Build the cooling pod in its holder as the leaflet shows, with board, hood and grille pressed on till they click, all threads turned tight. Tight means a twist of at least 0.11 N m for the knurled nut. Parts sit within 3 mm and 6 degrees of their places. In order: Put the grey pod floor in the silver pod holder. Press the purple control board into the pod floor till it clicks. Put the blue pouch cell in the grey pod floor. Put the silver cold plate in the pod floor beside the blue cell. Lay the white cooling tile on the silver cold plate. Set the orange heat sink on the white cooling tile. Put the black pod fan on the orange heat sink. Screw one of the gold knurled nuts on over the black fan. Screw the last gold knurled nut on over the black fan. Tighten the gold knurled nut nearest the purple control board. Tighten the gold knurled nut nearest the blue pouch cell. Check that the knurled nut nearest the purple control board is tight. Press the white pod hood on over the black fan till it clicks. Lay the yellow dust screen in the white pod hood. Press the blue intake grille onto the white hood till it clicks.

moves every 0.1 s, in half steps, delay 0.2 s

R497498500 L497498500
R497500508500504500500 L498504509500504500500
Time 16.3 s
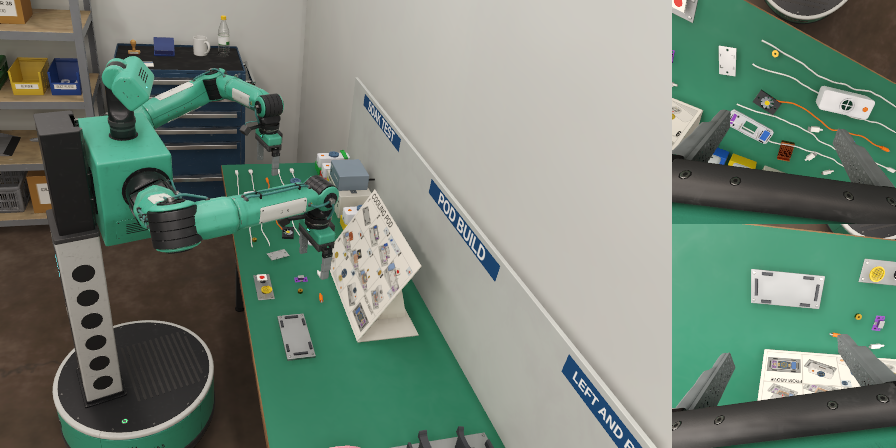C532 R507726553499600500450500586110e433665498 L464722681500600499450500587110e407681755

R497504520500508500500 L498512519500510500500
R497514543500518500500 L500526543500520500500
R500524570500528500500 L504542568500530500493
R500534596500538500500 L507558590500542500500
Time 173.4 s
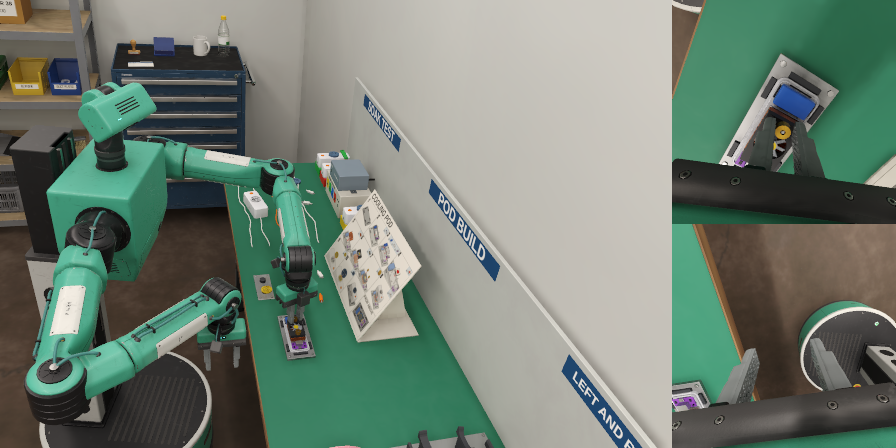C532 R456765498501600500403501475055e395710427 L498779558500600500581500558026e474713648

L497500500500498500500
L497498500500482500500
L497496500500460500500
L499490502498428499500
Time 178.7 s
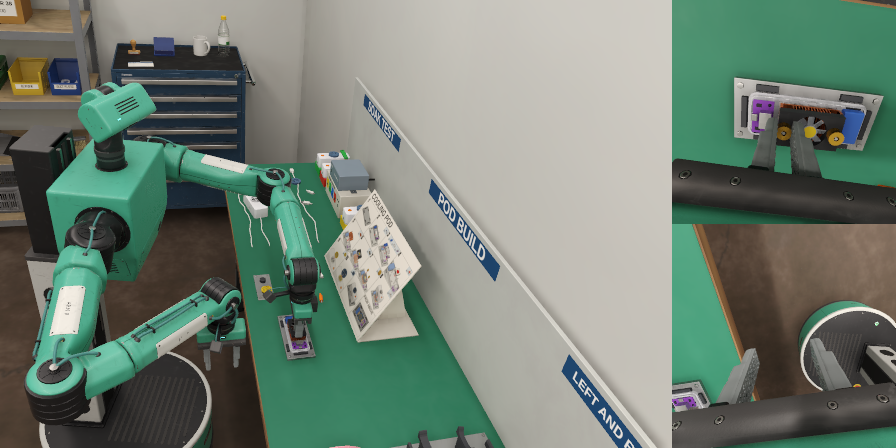C532 R456765498501600500403501475055e395710427 L501780545500600499491501600015e473714634

L502500501500604500500
L502500501500580500500
L502500501501546498500
L502500501500518497500
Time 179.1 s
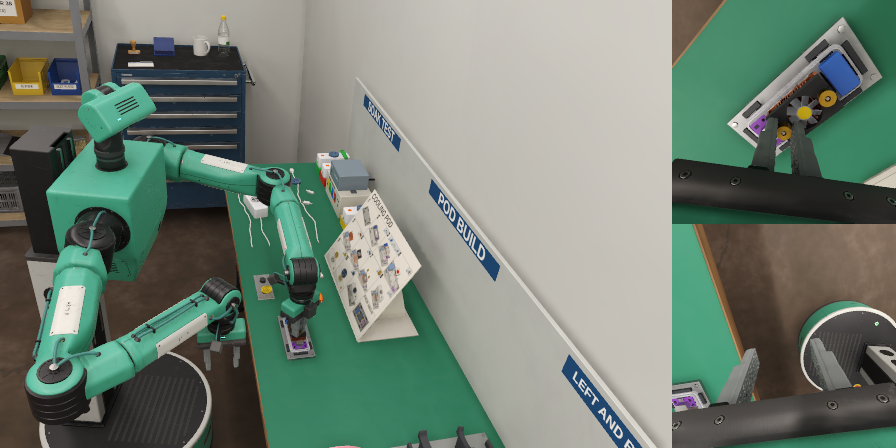C532 R456765498501600500403501475055e395710427 L501780545499600500567501574015e473713634

hold
hold
L499498502500500500500
hold
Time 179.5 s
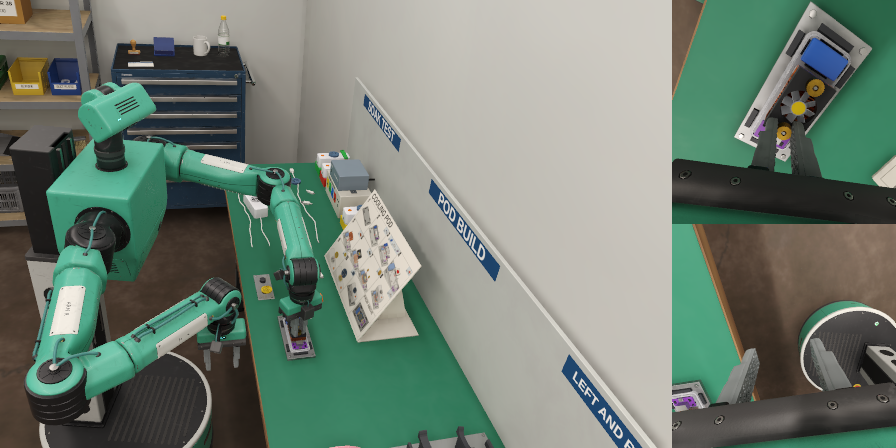C532 R456765498501600500403501475055e395710427 L501780545500600500581500558015e473713634

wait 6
L499498502500500500510
L499498502500500500509
L499500502498498499500
L498500503498482499500
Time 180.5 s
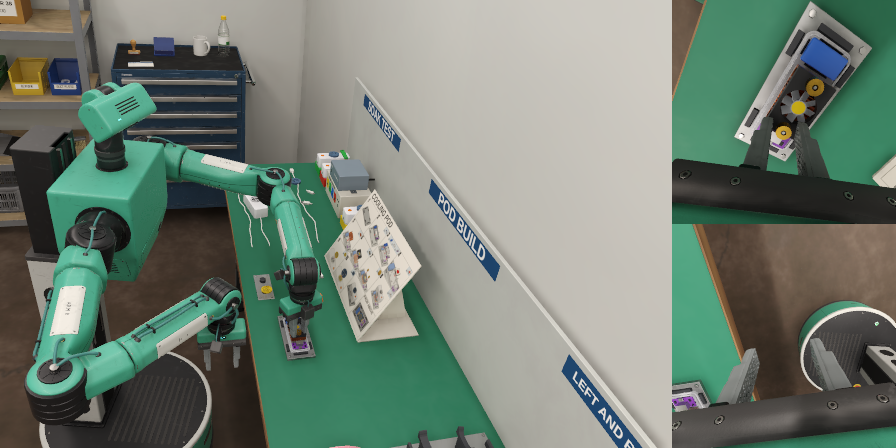C532 R456765498501600500403501475055e395710427 L502780545500600500581500558024e473713634

L498500503500460500500
L499500502500430500500
L499500502500404500500
L498500503500392500500
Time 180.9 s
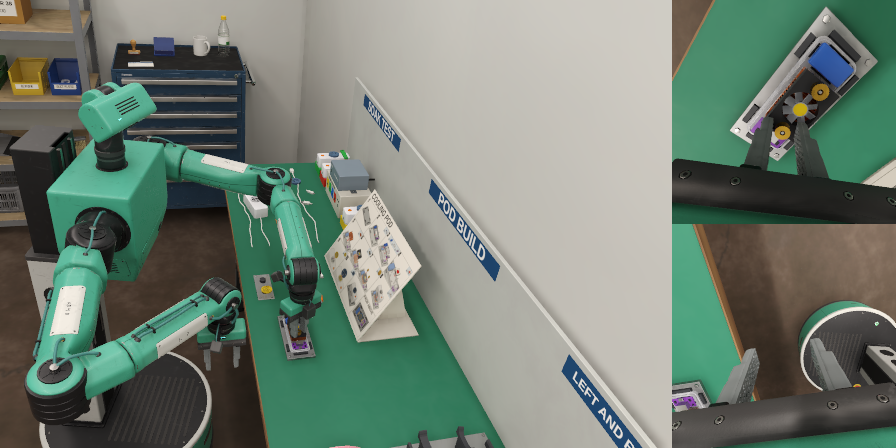C532 R456765498501600500403501475055e395710427 L502780545500600500568500573023e473713634

L498500503500388500500
L499500502500388500500
L499500502501386498500
L497500500501388498500
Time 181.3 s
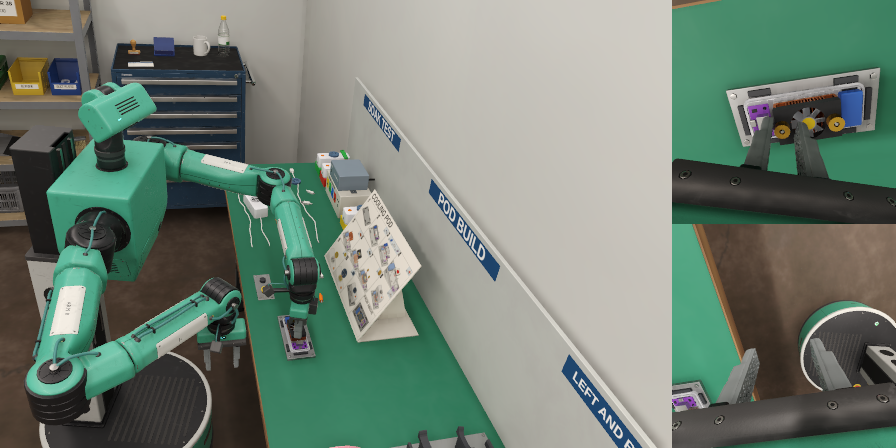C532 R456765498501600500403501475055e395710427 L502780545500600500497500600023e473713634

L496500502498386499500
L497498500498388499500
L499500502498388499500
L497500500498388499500
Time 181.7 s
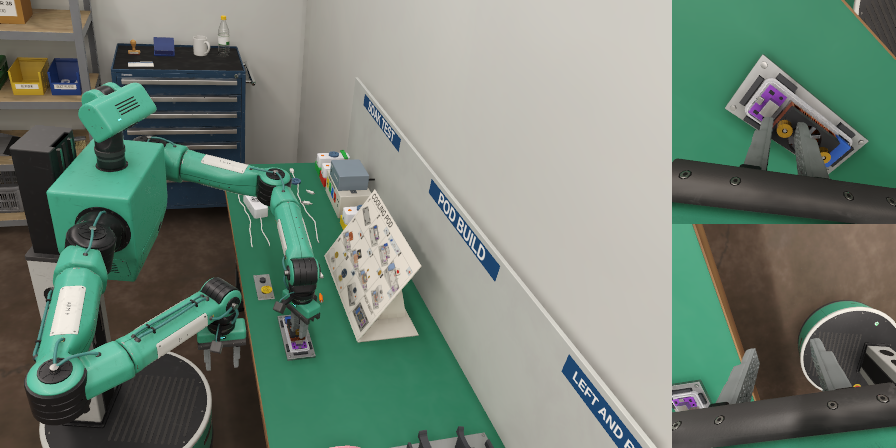C532 R456765498501600500403501475055e395710427 L502780545500600500424500566024e473713634

L497500500500388500500
L499500502500386500500
L499500502498388499500
L498500503500388497500
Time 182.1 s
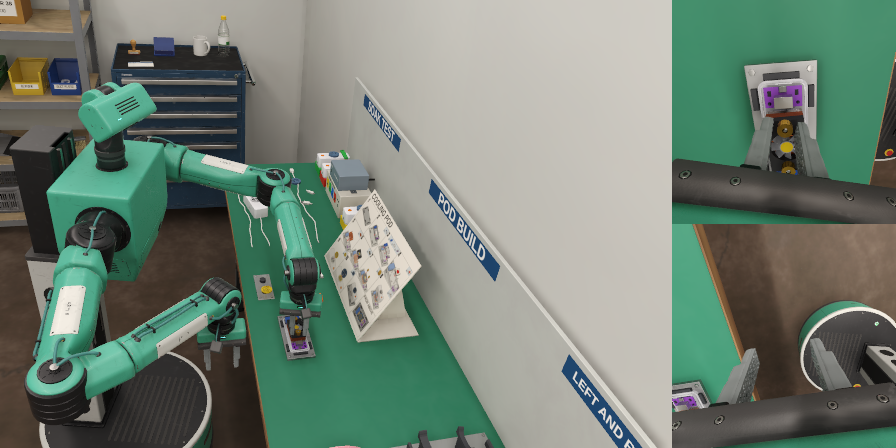C532 R456765498501600500403501475055e395710427 L502780545500600500401500490024e473714634

L498500503500388500500
L499500502500406500500
L499500502500432500500
L499500502500460500500
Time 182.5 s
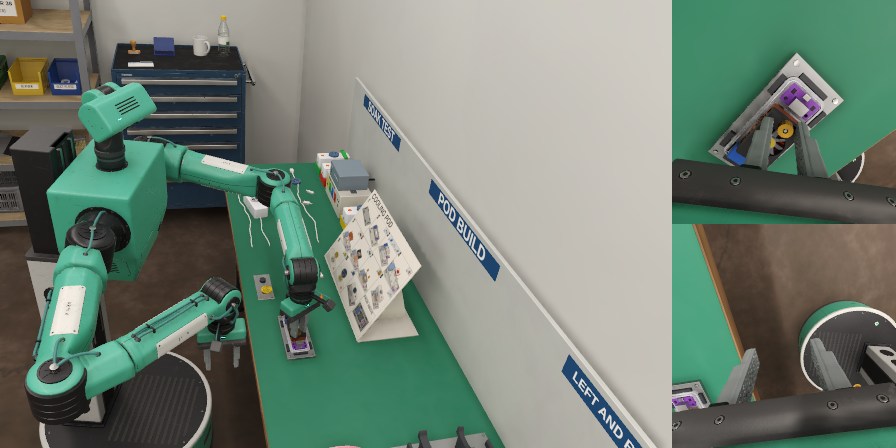C532 R456765498501600500403501475055e395710427 L502780545500600500438500422023e473714634

L499500502500484500500
hold
hold
L498500503500502500477
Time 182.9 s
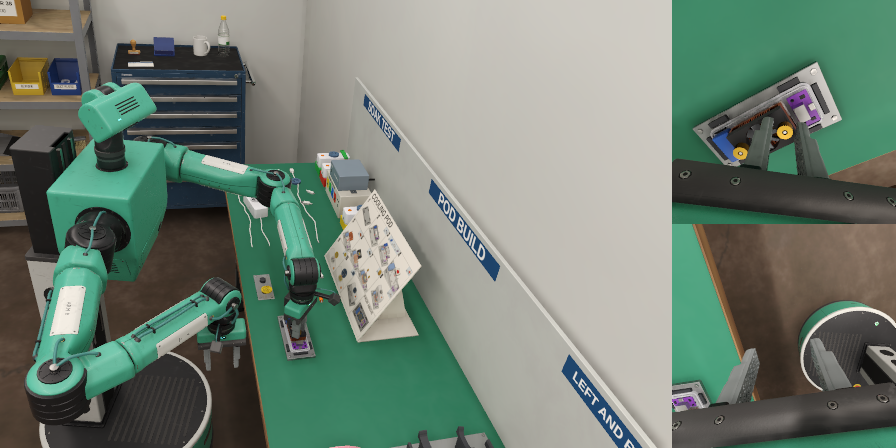C532 R456765498501600500403501475055e395710427 L502780545500600500460500409023e473715634

hold
hold
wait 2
L499500502500518500500
L499500502500540500500
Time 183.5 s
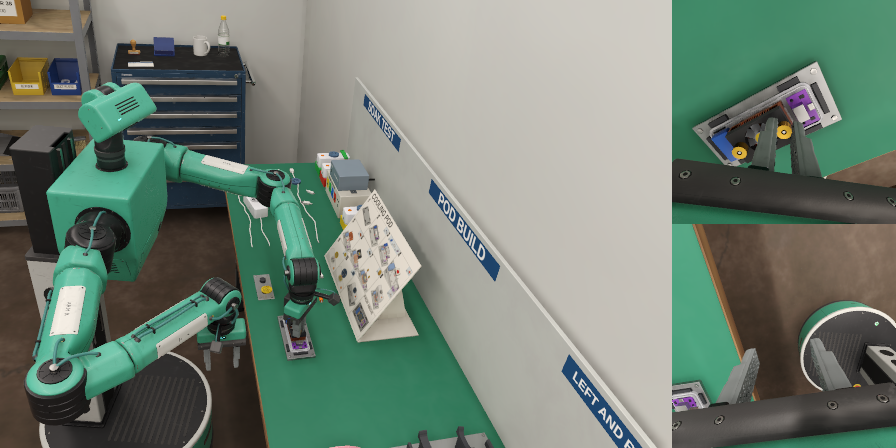C532 R456765498501600500403501475055e395710427 L502780545500600500459500409015e473715634

L498500503500570500500
L498500503500594500500
L498500503500608500500
L498500503500612500500
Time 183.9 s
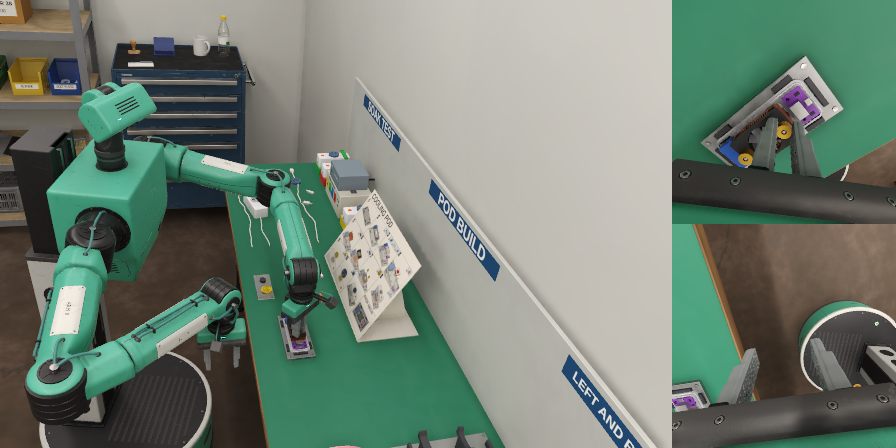C532 R456765498501600500403501475055e395710427 L502780545500600500436500423015e473714634

L499500502500612500500
L499498502500612500500
L499498502500612500500
L498498503500612500500
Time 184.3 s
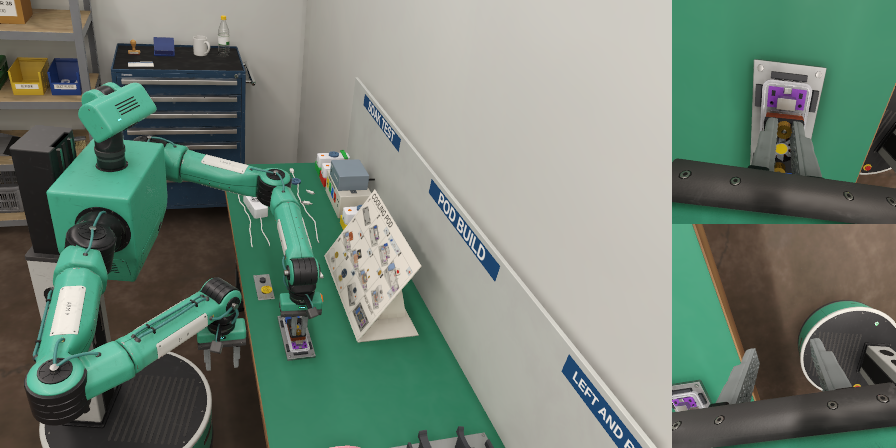C532 R456765498501600500403501475055e395710427 L502780545500600500400500491015e473714634

L498498503500610500500
L500498503500612500500
L500498503500612500500
L498498503500610500500
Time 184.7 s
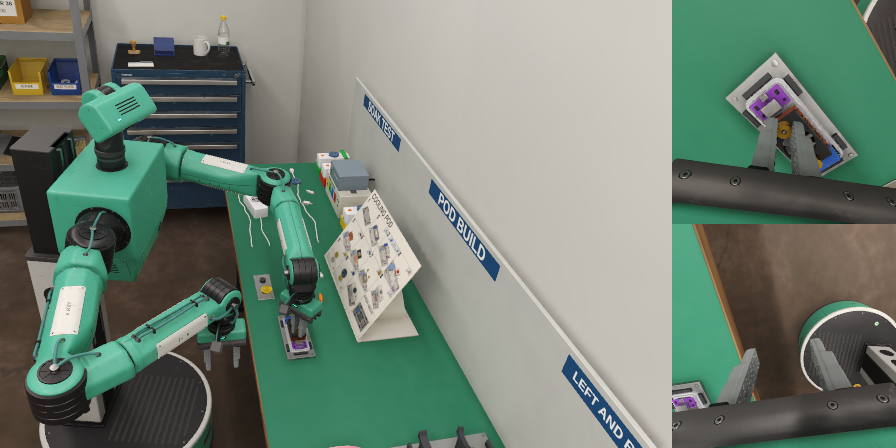C532 R456765498501600500403501475055e395710427 L502780545500600499425500566015e473713634

L498498503500612500500
L499498502500610500500
L499498502500610500500
L498498503500610500500
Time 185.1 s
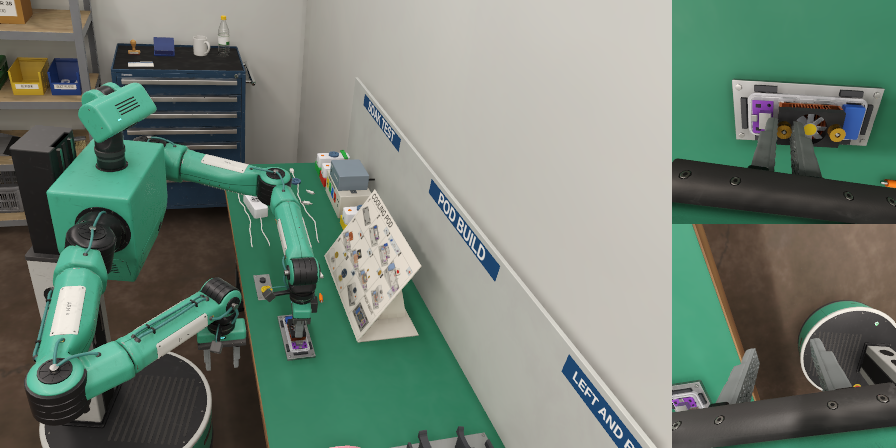C532 R456765498501600500403501475055e395710427 L502780545500600499497501600015e473713634

L498498503501592498500
L498498503501566498500
L498498503500538500500
hold
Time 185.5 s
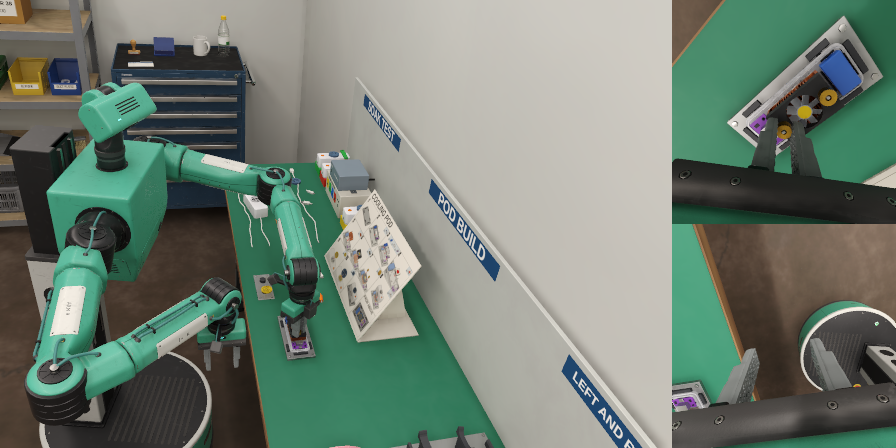C532 R456765498501600500403501475055e395710427 L502780545500600499566500575015e473713634

hold
L499498502500500500510
L499498502500500500509
hold
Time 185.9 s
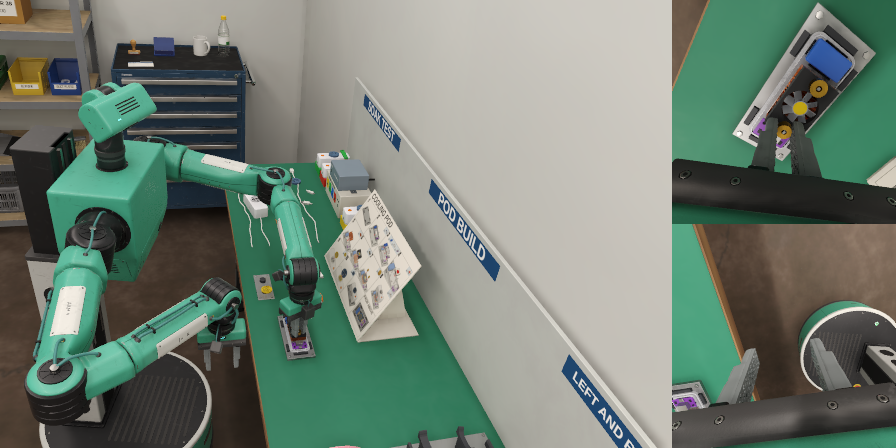C532 R456765498501600500403501475055e395710427 L502780545500600499578500563015e473713634

L499498502500482500500
L499498502500460500500
L496498502500432500500
L496498502500406500500
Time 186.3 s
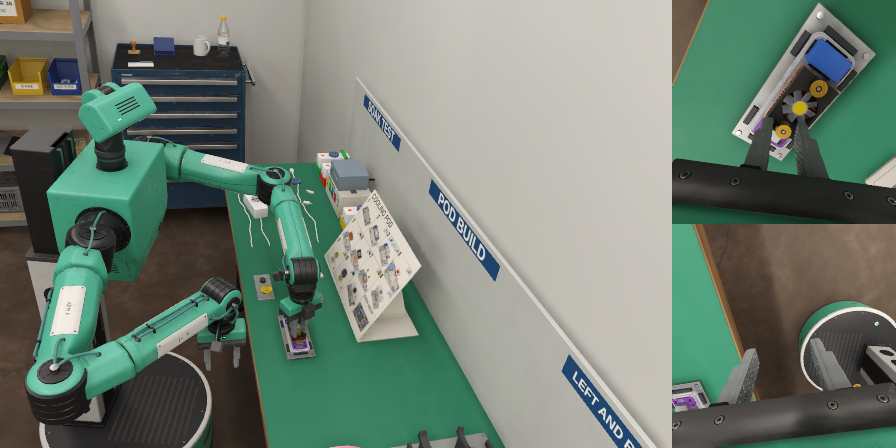C532 R456765498501600500403501475055e395710427 L502780545500600499575500566024e473713634

L498500503500392500500
L499500502500386500500
L497498500500388500500
L496498502498390499500
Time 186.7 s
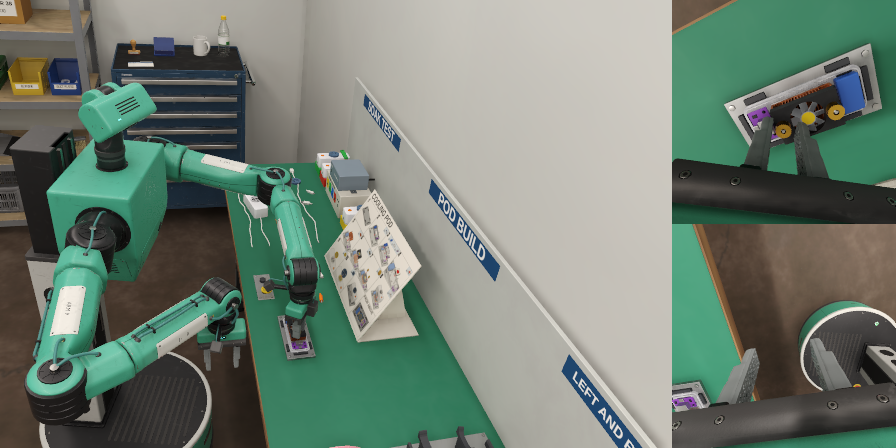C532 R456765498501600500403501475055e395710427 L502780545500600500522500598023e473713634

L498498503498388499500
L498498503500386500500
L497498500500386500500
L497498500498386499500
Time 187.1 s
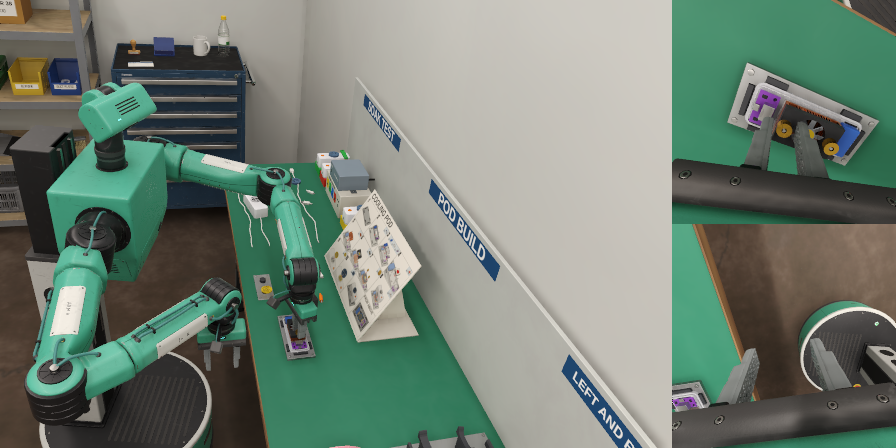C532 R456765498501600500403501475055e395710427 L502780545500600500444500583023e473713634

L499498502498386499500
L499498502500388500500
L499498502500388500500
L499498502501386498500
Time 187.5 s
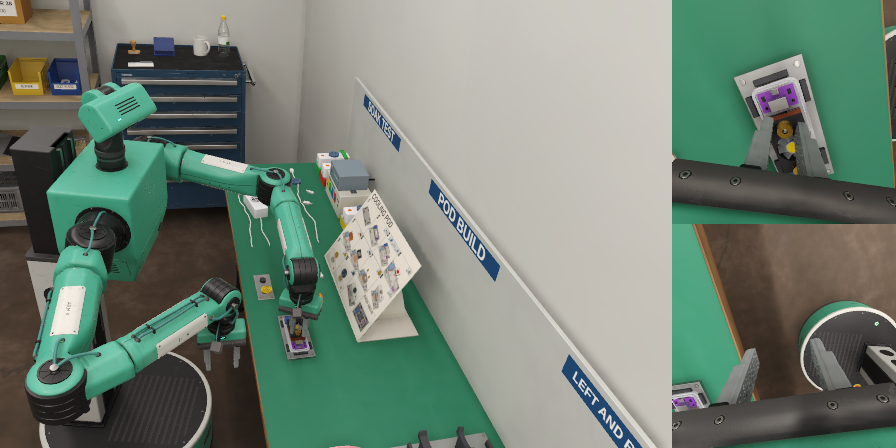C532 R456765498501600500403501475055e395710427 L502780545500600500401500515023e473713634

L498498503501388498500
L498498503498390499500
L499498502498408499500
L499498502500432500500
